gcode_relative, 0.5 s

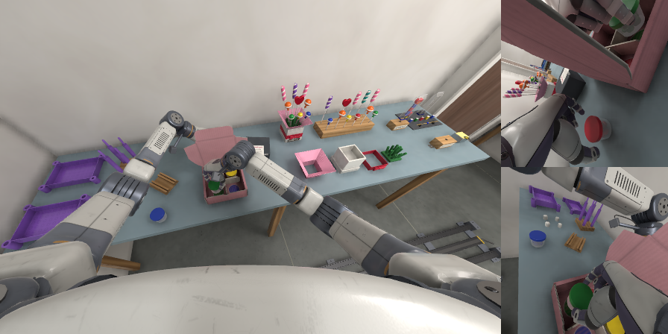R 463 146 84, -18 10 -98, 52 85 -1, 30, tips 15 15 124, 15 76 125, 6 45 62, -10 43 56, -22 42 51. L 681 192 58, 37 -7 -93, 18 98 0, 45, tips 15 -6 124, 14 -88 125, 6 -43 74, -10 -40 66, -21 -39 59. Base. Head 0 54. Camera 123 0 668, 59 0 -81, 0 -100 0

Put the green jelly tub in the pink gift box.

T1 G91 G1 X-0.9 Y0.8 Z-30.8 A0.5 B-0.4 C0.0 S14.8
T2 G91 G1 X-1.0 Y0.1 Z-11.3 A0.0 B0.0 C0.0 S44.9
